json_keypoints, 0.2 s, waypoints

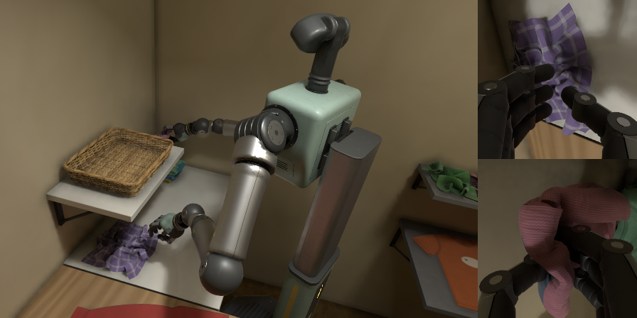R 806 -52 1016, 81 33 -49, -43 -25 -87, 2, tips 0 -7 143, 23 4 144, 0 12 147, -23 4 145. L 381 324 915, 63 10 -77, -76 -12 -64, 7, tips 0 13 145, 23 -12 147, 0 -12 147, -23 -12 147. Base. Camera -314 876 1833, 48 -70 -53, -77 -63 13
{"right": {"points": [709.1, -91.6, 1075.5, 810.6, -49.6, 1025.9, 801.3, -55.0, 1007.1], "thumb": [0.0, -7.0, 143.0], "index": [23.0, 3.6, 144.0], "middle": [0.0, 12.3, 146.8], "ring": [-23.0, 4.5, 144.7]}, "left": {"points": [304.6, 311.0, 1007.4, 370.4, 321.9, 906.7, 390.9, 325.2, 924.1], "thumb": [0.0, 13.1, 144.7], "index": [23.0, -12.1, 146.7], "middle": [0.0, -11.7, 146.8], "ring": [-23.0, -11.7, 146.9]}, "base": [0.0, 0.0, 0.000]}

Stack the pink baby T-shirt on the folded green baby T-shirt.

{"right": {"points": [713.6, -87.3, 1070.5, 815.0, -46.5, 1020.1, 806.4, -51.4, 1002.7], "thumb": [0.0, 2.9, 138.0], "index": [23.0, 2.7, 143.5], "middle": [0.0, 2.3, 142.9], "ring": [-23.0, 1.4, 143.2]}, "left": {"points": [304.3, 310.9, 1007.3, 370.2, 321.9, 906.6, 390.9, 325.1, 924.2], "thumb": [0.0, 13.7, 145.2], "index": [23.0, -11.7, 147.0], "middle": [0.0, -11.8, 146.9], "ring": [-23.0, -11.7, 147.0]}, "base": [0.1, 0.1, 0.000]}
